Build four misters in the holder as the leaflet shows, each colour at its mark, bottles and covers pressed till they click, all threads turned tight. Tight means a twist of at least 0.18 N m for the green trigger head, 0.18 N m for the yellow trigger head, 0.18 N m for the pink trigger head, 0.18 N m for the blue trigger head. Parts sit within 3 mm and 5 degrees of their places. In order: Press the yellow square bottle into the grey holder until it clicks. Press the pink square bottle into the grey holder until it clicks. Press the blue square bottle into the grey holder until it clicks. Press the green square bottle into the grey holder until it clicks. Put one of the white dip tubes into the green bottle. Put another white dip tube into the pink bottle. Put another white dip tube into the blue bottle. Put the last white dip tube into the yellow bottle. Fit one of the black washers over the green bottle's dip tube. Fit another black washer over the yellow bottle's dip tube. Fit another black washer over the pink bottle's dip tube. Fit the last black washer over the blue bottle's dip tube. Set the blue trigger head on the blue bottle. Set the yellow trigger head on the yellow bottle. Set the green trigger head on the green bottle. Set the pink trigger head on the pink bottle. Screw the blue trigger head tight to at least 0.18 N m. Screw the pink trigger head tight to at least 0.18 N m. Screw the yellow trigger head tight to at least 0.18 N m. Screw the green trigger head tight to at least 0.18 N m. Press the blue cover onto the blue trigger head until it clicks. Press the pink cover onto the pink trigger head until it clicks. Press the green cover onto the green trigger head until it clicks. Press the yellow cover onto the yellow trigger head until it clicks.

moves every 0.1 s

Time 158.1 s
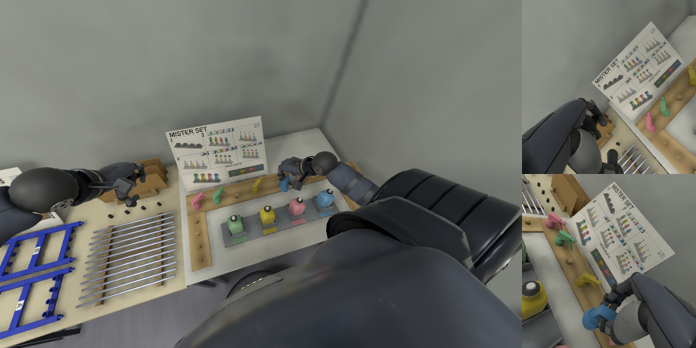C556 R529655345499600500428499570013t515532624i523558626m505559625r490542556l478542551e603607272 L417612310500600500505500400025t516480606i517426607m506456574r490460566l479461559e369558221 E469556

R553488494500505499500
R553488494500505499500
R552487494500505500500
R552488494500505500500
R551490495499505499500e510480472
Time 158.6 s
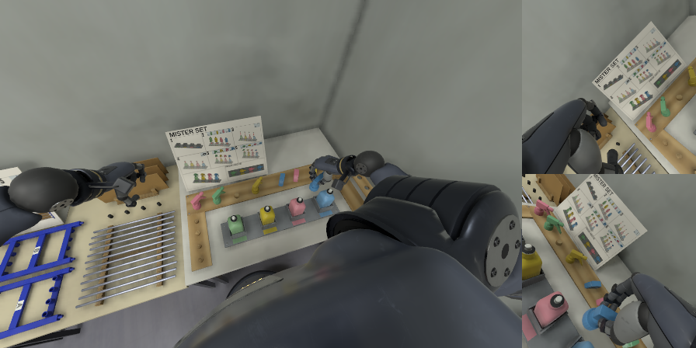C556 R558648342499600501435499576013t515532624i523558626m505559625r490542556l478542551e616592257 L417612310500600500505500400025t516480606i517426607m506456574r490460566l479461559e369558221 E469556

R544494496499504499500e499495474
R531500497500503500500e492507479
R518503498500502500500e491510487
R507502499
R501501500
